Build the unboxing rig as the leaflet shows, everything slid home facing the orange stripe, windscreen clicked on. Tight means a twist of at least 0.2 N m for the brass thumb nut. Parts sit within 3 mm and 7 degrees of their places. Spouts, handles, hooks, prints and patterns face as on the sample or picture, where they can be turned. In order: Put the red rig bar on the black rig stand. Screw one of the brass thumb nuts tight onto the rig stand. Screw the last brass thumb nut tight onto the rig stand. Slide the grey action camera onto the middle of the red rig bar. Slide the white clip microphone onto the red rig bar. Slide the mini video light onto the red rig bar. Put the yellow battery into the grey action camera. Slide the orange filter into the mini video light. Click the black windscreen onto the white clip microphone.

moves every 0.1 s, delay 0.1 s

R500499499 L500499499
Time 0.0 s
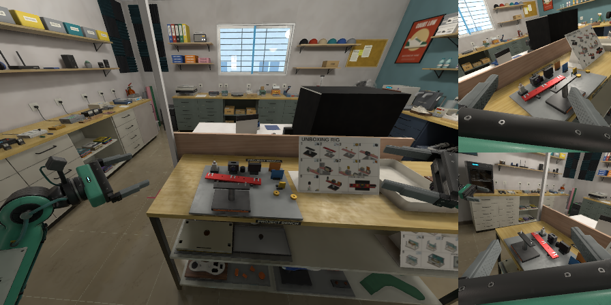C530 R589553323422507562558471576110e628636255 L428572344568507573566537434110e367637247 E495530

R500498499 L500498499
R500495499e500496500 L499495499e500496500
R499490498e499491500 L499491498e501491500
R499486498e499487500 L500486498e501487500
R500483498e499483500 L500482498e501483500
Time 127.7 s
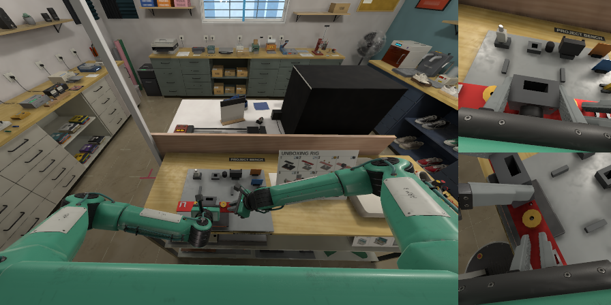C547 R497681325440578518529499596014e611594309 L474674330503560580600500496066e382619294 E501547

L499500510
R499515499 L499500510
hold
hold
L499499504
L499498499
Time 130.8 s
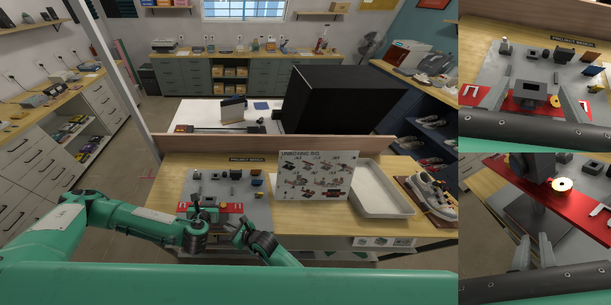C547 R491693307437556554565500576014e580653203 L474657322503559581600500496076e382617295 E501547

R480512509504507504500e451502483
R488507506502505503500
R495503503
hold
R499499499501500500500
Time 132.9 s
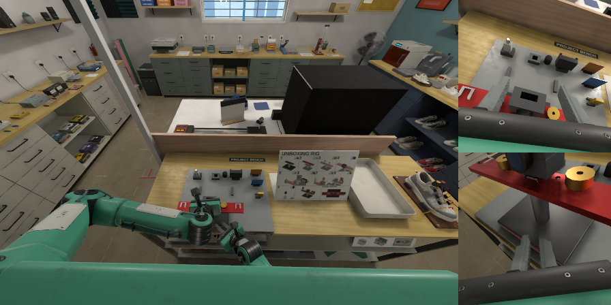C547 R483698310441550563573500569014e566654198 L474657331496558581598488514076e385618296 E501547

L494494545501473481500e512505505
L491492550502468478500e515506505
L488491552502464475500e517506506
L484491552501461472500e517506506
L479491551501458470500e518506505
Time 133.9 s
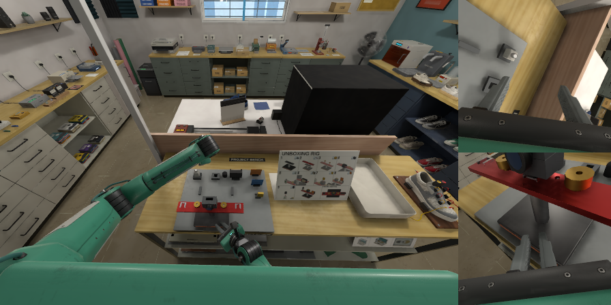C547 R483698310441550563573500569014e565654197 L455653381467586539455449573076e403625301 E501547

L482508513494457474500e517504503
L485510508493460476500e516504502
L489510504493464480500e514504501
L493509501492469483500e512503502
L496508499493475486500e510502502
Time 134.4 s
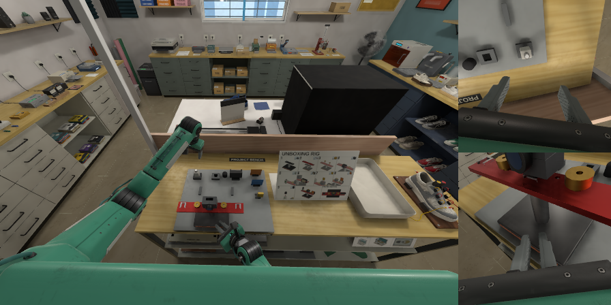C547 R483698310441550563573500569014e566654197 L447658385490599508403488522076e411627301 E501547

L498506498494482490500e507502501
L499504498496488494500e505501501
L500501499498494497500
L501499499
hold
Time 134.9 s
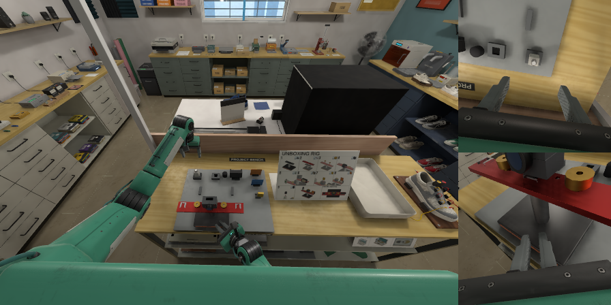C547 R483698310441550563573500569014e566654197 L446661385500600500400500502076e413628302 E501547

hold
L500504498501500500473
L500510498
L500519499
L501529499
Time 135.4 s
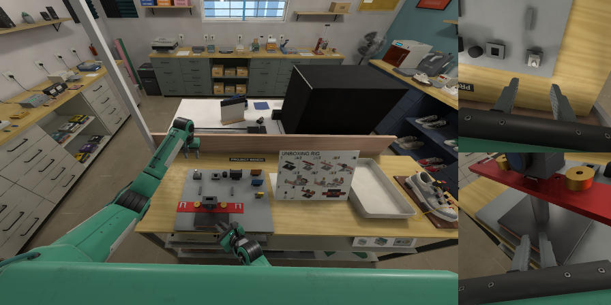C547 R483698310441550563573500569014e566654197 L446666385500600500400500502049e414629300 E501547

L501537499
L500541499
L500539499
L500532499
L500521499
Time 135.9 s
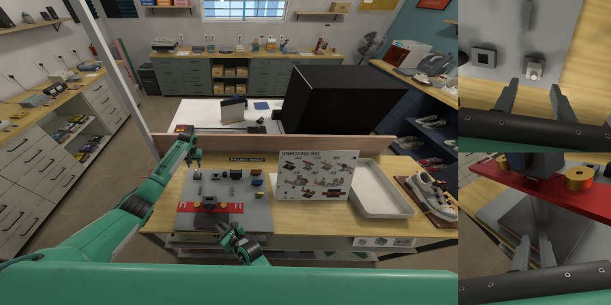C547 R483698310441550563573500569014e566654197 L446686385500600500400500502049e416633297 E501547

L501513498
L501506498
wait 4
L500498499
hold
hold
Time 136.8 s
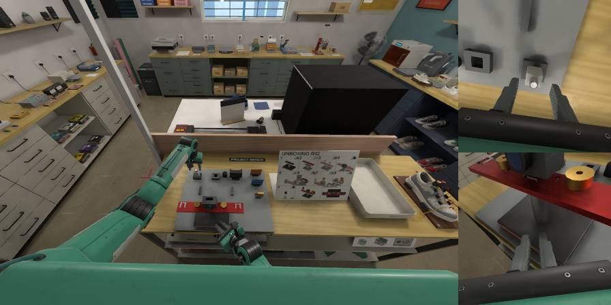C547 R483698310441550563573500569014e565654197 L446690385500600500400500502049e417633297 E501547

hold
L500504499
L500510500
L501519500
L501525500
L501523500
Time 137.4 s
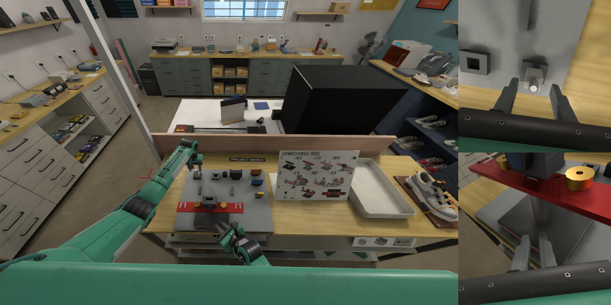C547 R483698310441550563573500569014e566654197 L446697386500600500400500502049e419634297 E501547

L501517500
L501512499
L500509499500500500500
hold
L500500499
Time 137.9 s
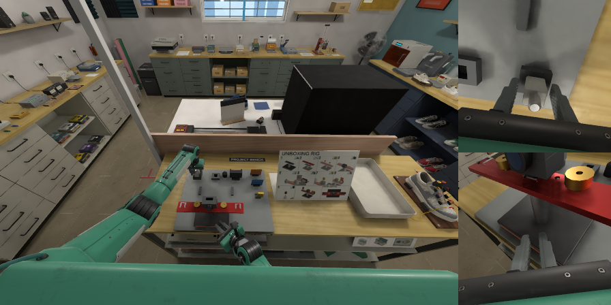C547 R483698310441550563573500569014e565654197 L446705386500600500400500502049e422633298 E501547

L500499499500500500460
L500499499500500500460
L501498499500500500463
hold
hold
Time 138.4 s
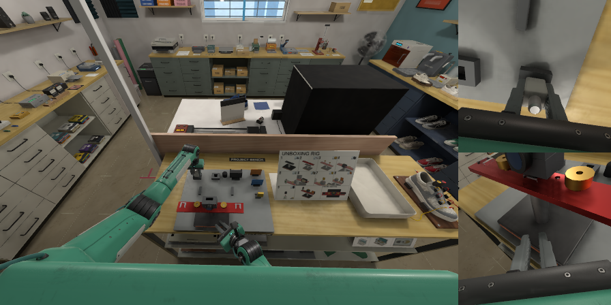C547 R483698310441550563573500569014e565654197 L446705386500600500400500502029e422633298 E501547

L500493499
L500487499500501500500
L500483497500503500500
L500481494500506500500
L500483489500511500500
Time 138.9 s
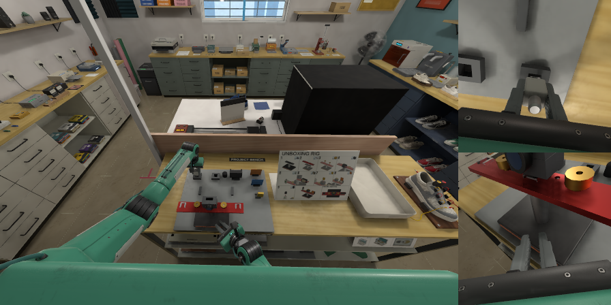C547 R483698310441550563573500569014e565654197 L446699385500600500400500507029e419634296 E501547

L500486486500516500500
L499488486500518501500
L499490486500518500500
L499491485500518500500
L499491485499518500500
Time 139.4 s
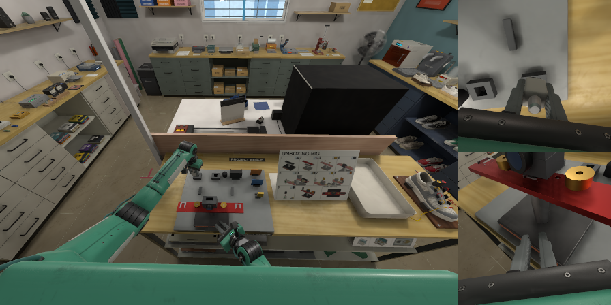C547 R483698310441550563573500569014e566654197 L446693377500600501408500539029e411636291 E501547

L499492485499518500500
L499493486500518500500
L499493486500518500500
L500492486500518500500
L500492485500518500500
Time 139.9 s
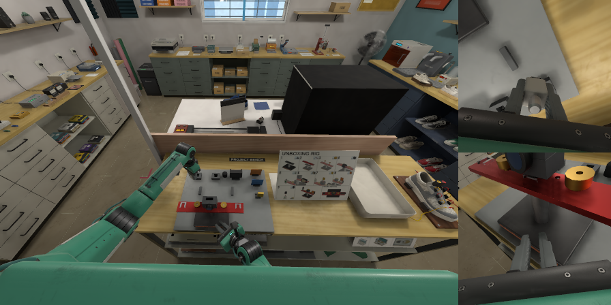C547 R483698310441550563573500569014e566654198 L445689370500600500427500568029e403636287 E501547

L499492485500518500500
L499492485499518500500e485495497
L499492485499518500500e485494498
L500492486500517500500
L500492486500517500500
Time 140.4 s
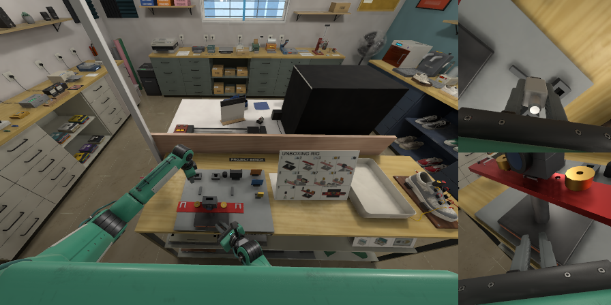C547 R483698310441550563573500569014e566654198 L445685362500600500455500589029e394634284 E501547

L500492486500518500500
L500492485500518500500
L499492485500518500500
L499492486500518500500
L500492485500518500500
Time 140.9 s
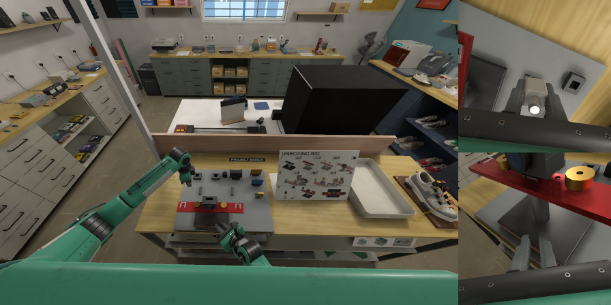C547 R483698310441550563573500569014e566654198 L444681355500600500488500599029e387632281 E501547

L500492485500518500500
L499492485500518501500
L500492485500518501500
L500492486499518500500
L500492486499518500500
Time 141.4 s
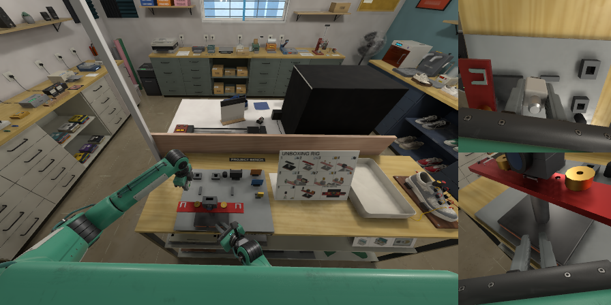C547 R483698310441550563573500569014e566654198 L444678347500600500523500597029e380628280 E501547

L499492486500518500500
L500492485500518500500
L500492485500518500500
L500492486500518500500
L500492486500518500500
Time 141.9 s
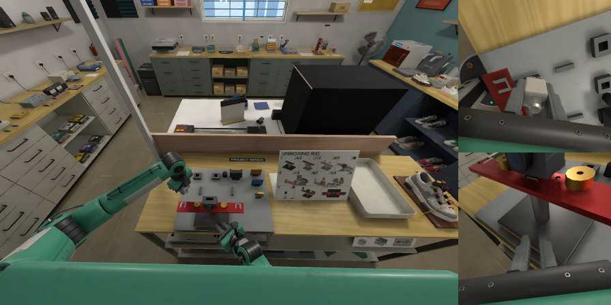C547 R483698310441550563573500569014e566654198 L443674339500600500555500583029e374624278 E501547

L500492485500518500500
L500493485500518500500
L500494485500518500500
L500494486499517500500
L500496485499518501500
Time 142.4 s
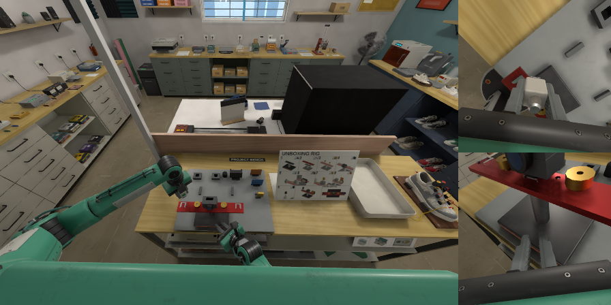C547 R483698310441550563573500569014e566654198 L442670332501600500580499560029e368620276 E501547

L499498485500518501500
L500498485500518500500
L500499485500518500500
L500500486500518500500
L500503486500518500500
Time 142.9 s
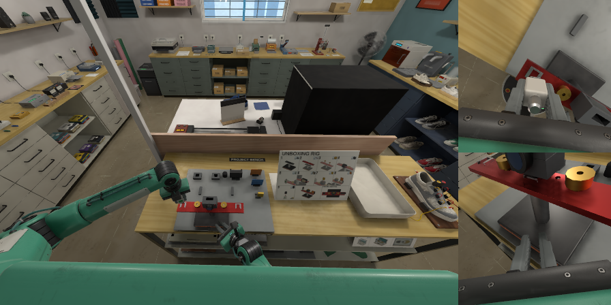C547 R483698310441550563573500569014e566654198 L442670324500600500596500528029e364616274 E501547

L500506486500517500500
L500510486500516500500
L500511488500514500500
L500509491500510500500
L501505494500506500500
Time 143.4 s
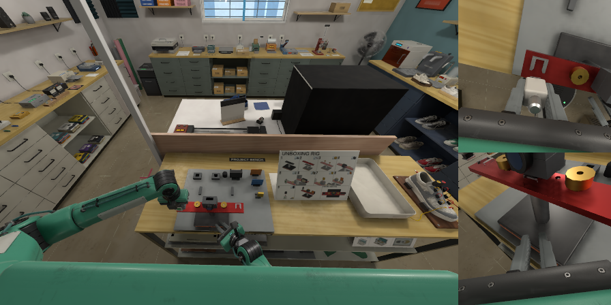C547 R483698310441550563573500569014e566654198 L441676318500600500600500501029e361614271 E501547

L501502497500503500500
hold
hold
hold
R498503503e491501502 L502500499
R494508506e483502504 L502502499
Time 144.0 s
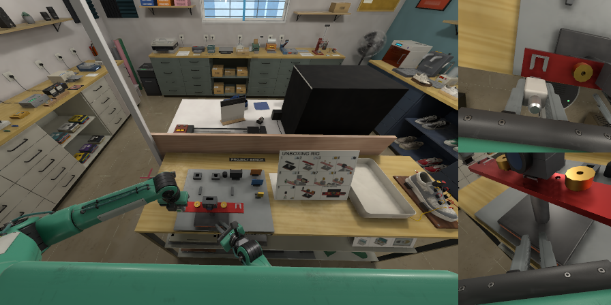C547 R483698310441550563573500569014e564654198 L441676317501600500600499498029e361614271 E501547

R491511509e480502507 L502505499
R491513511e480503509 L502507499499501500500
R494513507e486502507 L502506500
R498511502500501500500e493501504 L501503501
R500510500e496501503 L501501501
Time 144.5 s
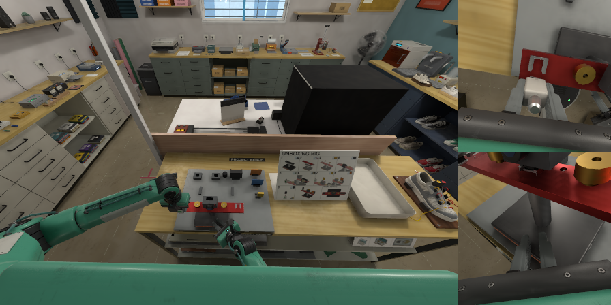C547 R479705315441550563573500569014e557655201 L442679318501600499600499497029e362615271 E501547

R501512499e496501503 L501501503
R502514499e496501502 L501501505
R502517498e495501501 L501501507
Re495501501 L500501508
L500501508
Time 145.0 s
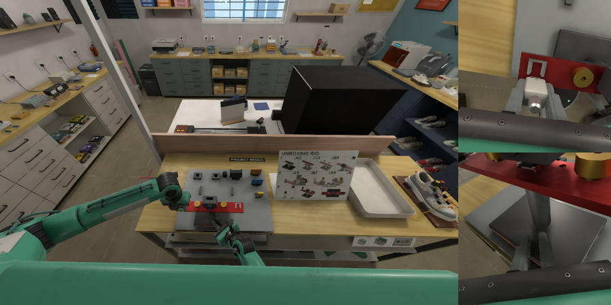C547 R478706317440546565574500568014e555655203 L442680321501600499600499497029e363616274 E501547

L500501509
L501501510
L501501511
L501501514
L501500512
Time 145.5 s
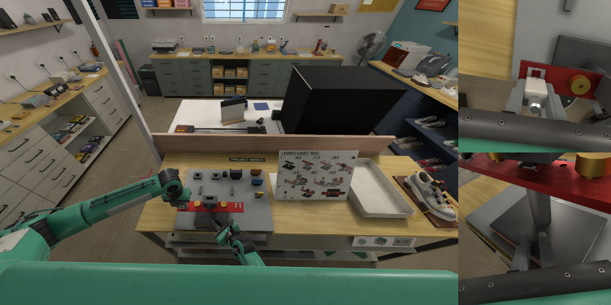C547 R478705317440546565574499568014e556655204 L442680325500600498600499497029e364616277 E501547

L501500511
L501500509
L501500508
hold
hold
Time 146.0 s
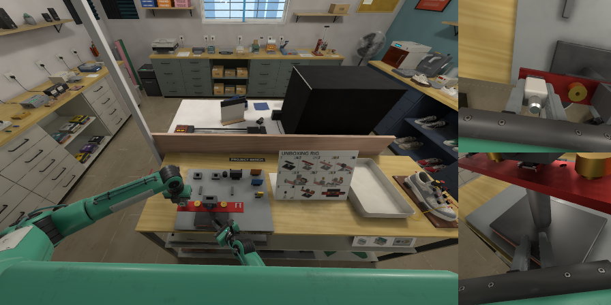C547 R478705317440546565574499568014e556655204 L442680327500600497600500497029e365616278 E501547

hold
L501499504502500499500
L501499500501500498500
L501499499
R502516496 L501499499501500500510
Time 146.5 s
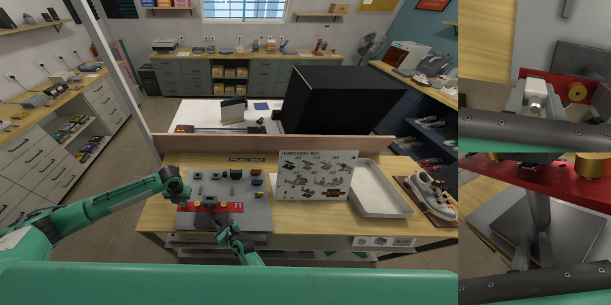C547 R478705317440546565574499568014e556655203 L442679326502600497600498497029e364616276 E501547

R502509496e485497494
R502501495e478495488 L501498500
R503496494e484494487 L500492500
R506491492e494494487 L500485499
R513484487e503493483 L501476498
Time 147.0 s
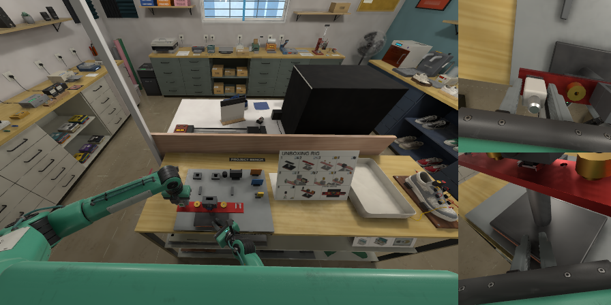C547 R479704314441550563573500568014e551653197 L442677326502600498600498497039e364615275 E501547

R519479483e509493479 L503469498
R525472488e513493482 L505467496502500500500
R529467495e515495487 L507471491504500501475
R531464499e516496490 L512485483509500502500
R533463499e518496491 L518500474514500501500
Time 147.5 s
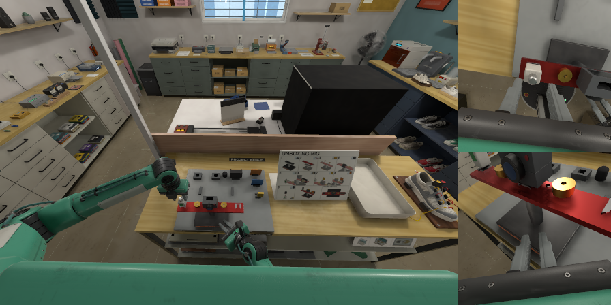C547 R491690310441551563573500568014e558650188 L444662323501600503600499497023e362612277 E501547

R534461498e520496493 L523512470517501500500e504519481
R533462497e520497495 L525520472518501500500
R534462498e521498498 L529525477519501500500
R533463500501499501500e522498500 L532527484519501499500
R531465500e521498502 L534529489519501499500
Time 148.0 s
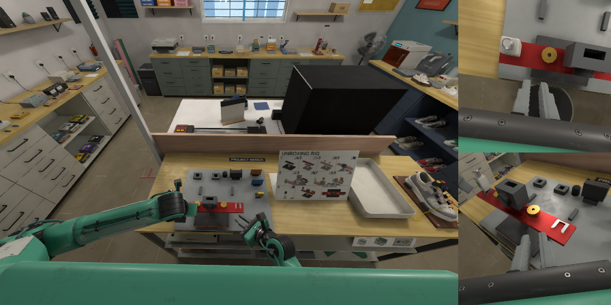C547 R510669309441550563573500568014e569648185 L457671310501593536600500496014e368625267 E501547

R527469499500500500500e519499502 L534529491519501499500
R520478499e514499502 L535528494519501499500
R511487499 L536528498519501499500
R505494499 L539527504519501499500
L539525509518501499500
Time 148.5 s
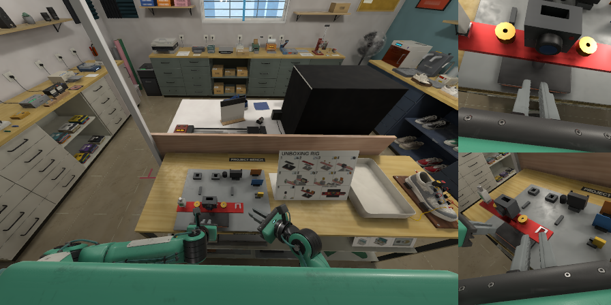C547 R521657309441550563573500568014e576647186 L476688307504575566600500495014e385641260 E501547

L534522511515501500500
L527517509512501500500
L519511506508501499500
L511507502505500499500
L504503501
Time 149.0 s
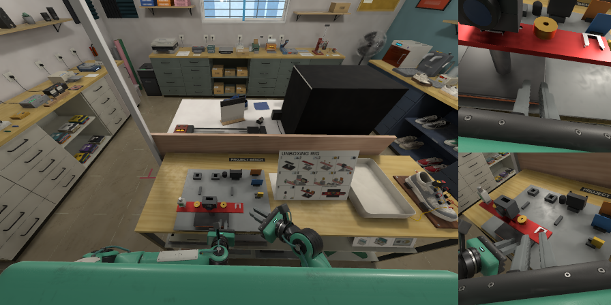C547 R521657309441550563573500568014e575647186 L491697312505558581600500494014e398649259 E501547

L500500500
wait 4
L500500499
hold
L499500499
hold
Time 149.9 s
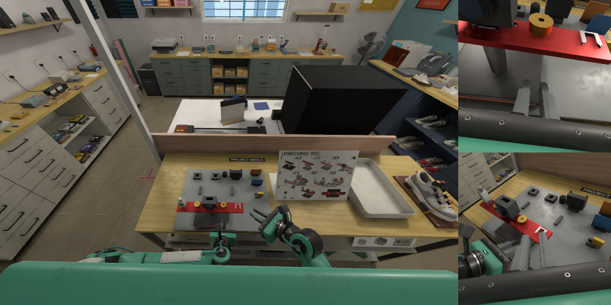C547 R521657309441550563573500568014e575647186 L492698312505557582600500494014e398649259 E501547

hold
hold
hold
R498498501501500502500
R495495504501501505500
R492492508501501508500e500505508
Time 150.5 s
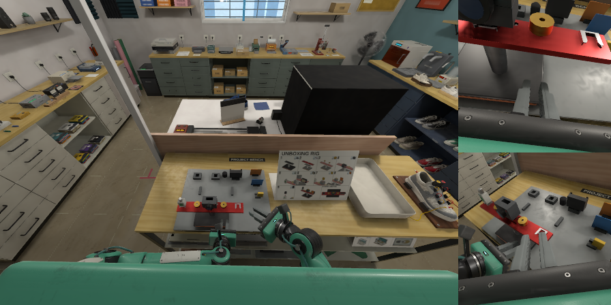C547 R520656310439547564573502568014e575648186 L492698312505557582600500494014e398649259 E501547

R488488512501502511500e501506512
R486485515501502515500e500506514
R485481518501503518500e499507516
R485478521501504521500e499508519
R484474524500504525500e498509523
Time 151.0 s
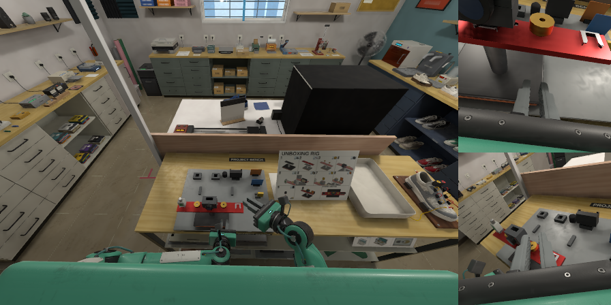C547 R512647320431526568573524564014e575651195 L492698312505557582600500494014e398649259 E501547

R486472528499505527500e498509526
R489470531498505530500e498509529
R493469534496506533500e498509532
R497470537494506534500e498508534
R501472539492506536500e497507536
